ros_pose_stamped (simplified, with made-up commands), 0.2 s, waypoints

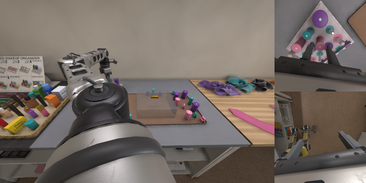R 281 -412 1223, 0 0 -100, 0 -100 0, 110. L 58 765 915, 0 0 -100, 21 -98 0, 40. Base. Head 71 36. Camera 68 83 1271, 26 77 -58, 95 -32 0
right_pose: {position: {x: 0.2809, y: -0.4121, z: 1.2235}, orientation: {x: 1.000, y: 0.000, z: 0.000, w: 0.000}}
right_gripper: {position: 0.1100}
left_pose: {position: {x: 0.0576, y: 0.7649, z: 0.9150}, orientation: {x: -0.994, y: -0.106, z: -0.001, w: 0.001}}
left_gripper: {position: 0.0395}
base: {forward: 0.0000, left: 0.0000, turn_left: 0.000}
head: {pan: 1.243, tilt: 0.621}

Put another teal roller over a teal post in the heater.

right_pose: {position: {x: 0.2809, y: -0.4123, z: 1.2233}, orientation: {x: 1.000, y: 0.000, z: 0.000, w: 0.000}}
left_pose: {position: {x: 0.0626, y: 0.7444, z: 0.9490}, orientation: {x: -0.994, y: -0.106, z: 0.015, w: -0.001}}
base: {forward: 0.0001, left: -0.0001, turn_left: 0.000}
